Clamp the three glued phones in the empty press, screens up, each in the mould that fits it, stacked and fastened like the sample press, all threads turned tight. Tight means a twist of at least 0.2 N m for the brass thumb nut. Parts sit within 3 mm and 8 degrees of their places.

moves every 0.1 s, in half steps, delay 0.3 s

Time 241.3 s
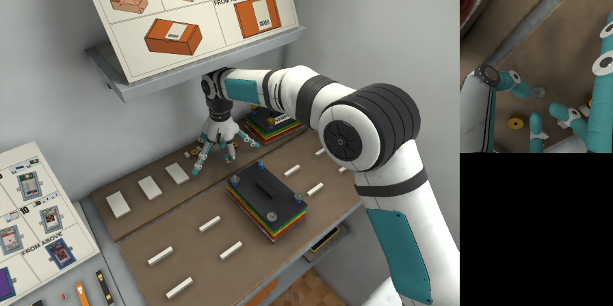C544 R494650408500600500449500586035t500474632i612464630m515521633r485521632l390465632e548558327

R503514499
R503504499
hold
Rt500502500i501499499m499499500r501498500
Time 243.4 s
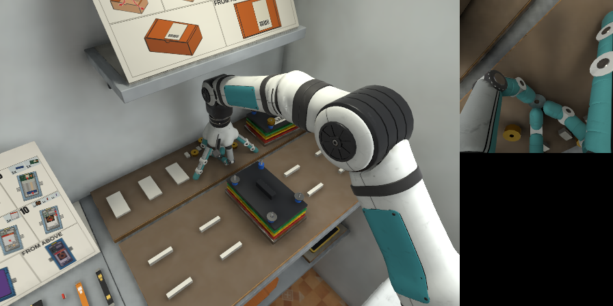C544 R494656408500600500449500586017t500484633i607465634m510514633r490513633l393465634e548559328

R543450461518498520500
R555438449517496522500t500504497m498497498l504501502
R560430448509494520500i498501501l505502503
R566428454496494510500i497501502l505502503
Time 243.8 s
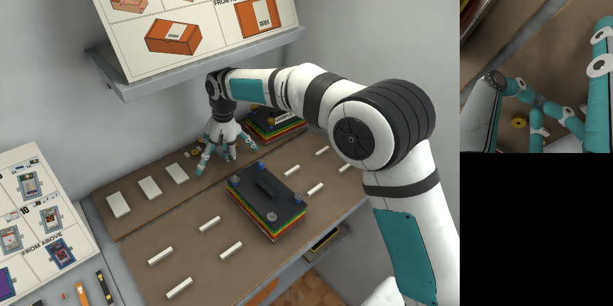C544 R496648406495600504448494585017t500484633i602467639m510514632r490513633l400468640e552552322

R566434461484492499500i496501502l504501502
R563454466479492492500i496501502
R559474473482494487500
R544490478488496485500i496501502
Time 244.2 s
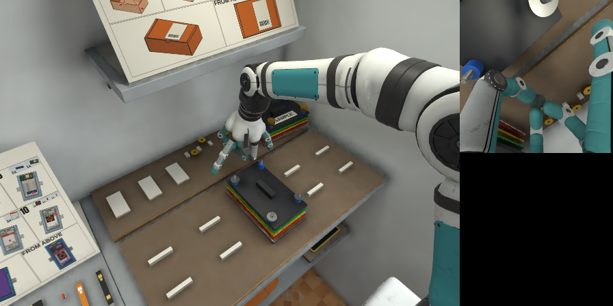C544 R508634395482598511447481583017t500484633i600468640m510514633r490513633l405469642e567539305

R530502481495498485500
R522512483500498481500
R517514487504498482500
R509508494
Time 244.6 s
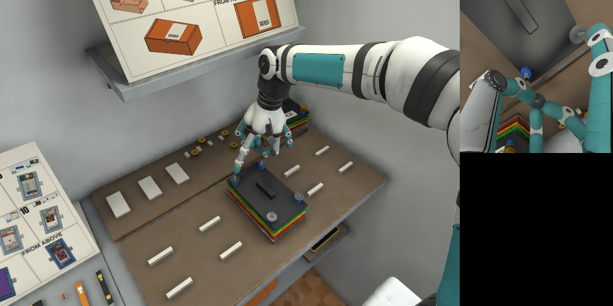C544 R520628389489599499442495582017t500484633i595469642m510514633r490513633l407470643e570538301

hold
hold
R497502486
R494504475
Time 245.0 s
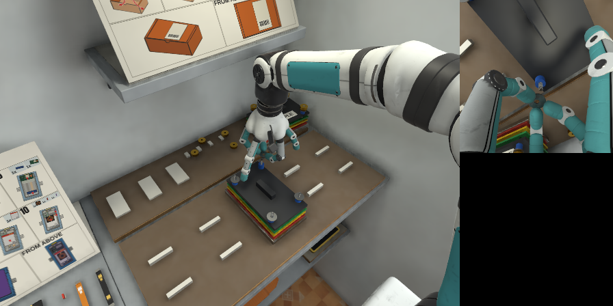C544 R524630386500600500441500581017t500484633i593469643m510514633r490513633l407470643e570537300

R495504481
R500504493
R502506501498500499500
R502506501
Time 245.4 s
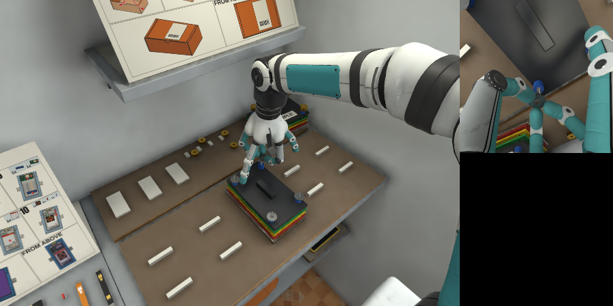C544 R523631384500600500441500581017t500484633i593469643m510514633r490513633l407470643e570537299

R502506501
R503506499
R503514499
R503522499t500503498m498498499r502498499
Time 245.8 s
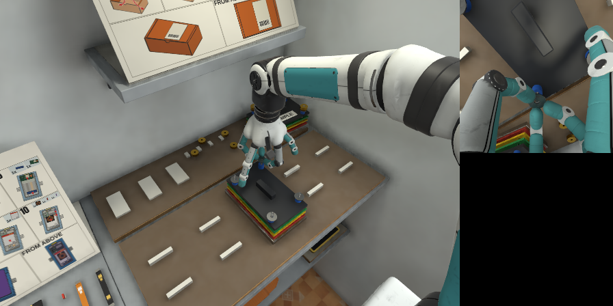C544 R523632383500600500441501581017t500484633i593469643m510514633r490513633l407470643e570537299

R503516499t500501500m499499500r501499500
Rt500499500m500501500r499500500
Rm501501500r499501500
Rt500498500
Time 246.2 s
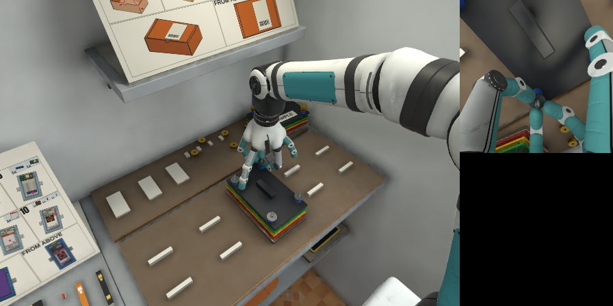C544 R523636383500600499441501581017t500484633i593469643m510514633r490513633l407470643e569537300

Rt500497500i504499498m502502500r499502500l496499498
Rt500494500i511497493m503504500r497505500l489497493
Rt500493500i514496490m504506500r496506500l485495490
Rt500494500i512496491m503504500l486495490
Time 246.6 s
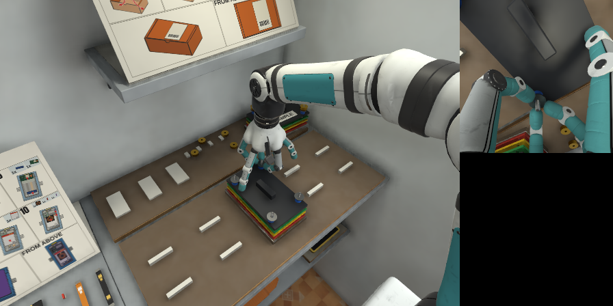C544 R523636383500600499441501581019t500483633i593469643m511515633r490514633l407470643e569538300

Ri509497493l491497493
R502498497l495498495
Ri504499497l497499497
Ri503499498
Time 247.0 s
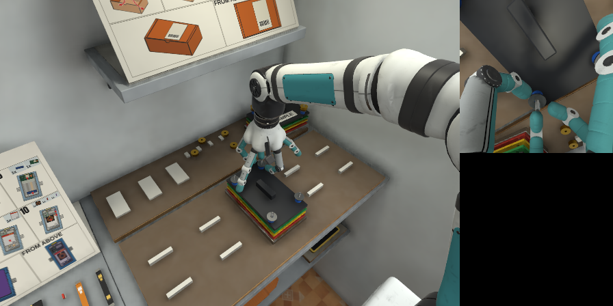C544 R523636383500600500441501581032t500476633i606466635m514520633r486519633l393465634e569538300

R503498499
hold
R503488499
R500472500
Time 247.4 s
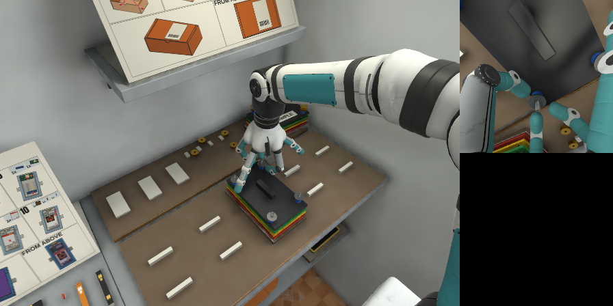C544 R523636383500600500441500581034t500474633i612464630m515520633r486520633l388463630e569537300

R489458507502492504500
R471454520505478510500
R461464525507472516500
R464480525507474516500
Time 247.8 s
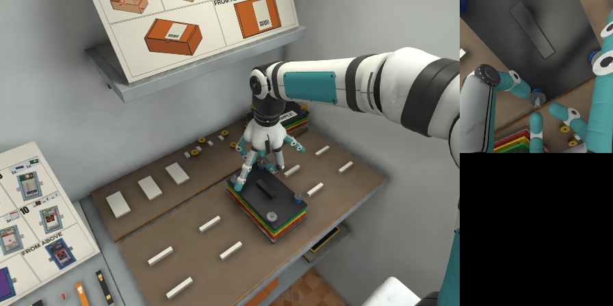C544 R522633383500600500441500580034t500474633i612464630m515520633r485520633l388463629e570537299

R465494523510474518500
R459506524514470523500
R453518527514466527500
R444530534514464530500
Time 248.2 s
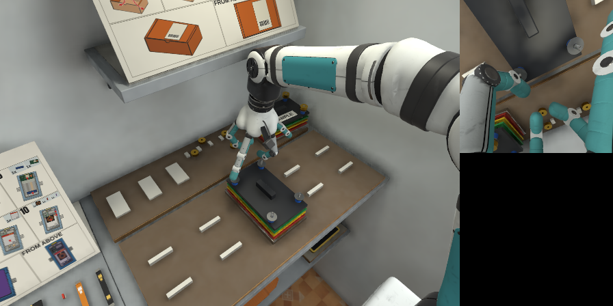C544 R514627389489599504427490567034t500474633i612464630m515520633r485520633l388463629e569538301

R448532534514468527500
R464526525509476520500
R470524522503480511500
R465528530502476504500
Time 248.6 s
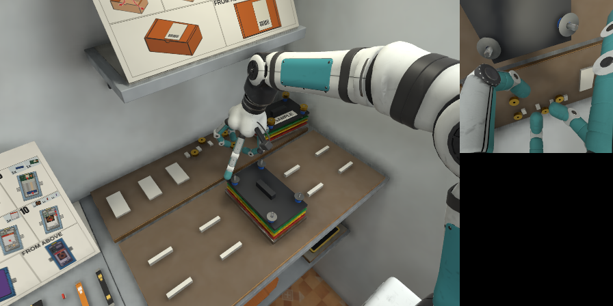C544 R502631395468595508416468545034t500474633i612464630m515520633r485520633l388463629e567540306

R455538538503470499500
R445544544504466498500
R447540540506468494500
R462526531504476493500
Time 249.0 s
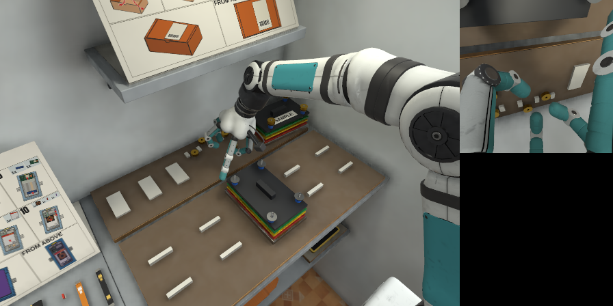C544 R495637401461592505413462531034t500474633i612464630m515520633r485520633l388463629e563543313

R473514521502482492500
R475510518501484491500
R482506515499488490500
R493502507
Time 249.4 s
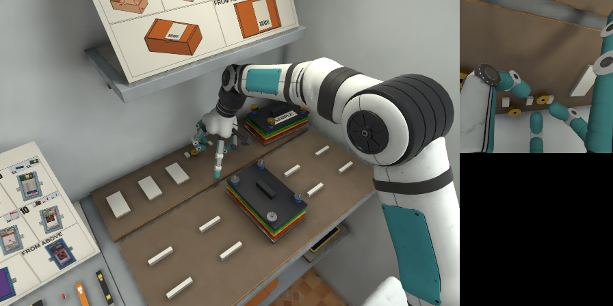C544 R484645409465594499407465509034t500474633i612464630m515520633r485520633l388463629e554554326

hold
R503496499502500501500
hold
R502500504495502497500
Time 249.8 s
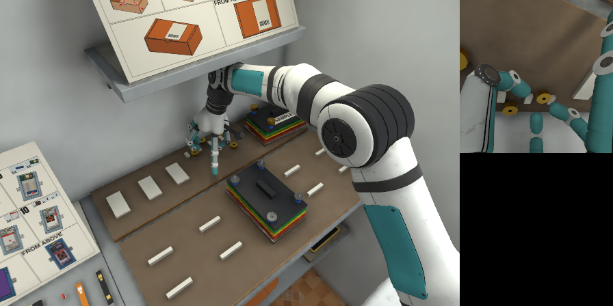C544 R480647412471596495404471501034t500474633i612464630m515520633r485520633l388463629e549560331

R503504511484508488500
R502510513481510486500
R500514507488506493500
R504512498496502495500
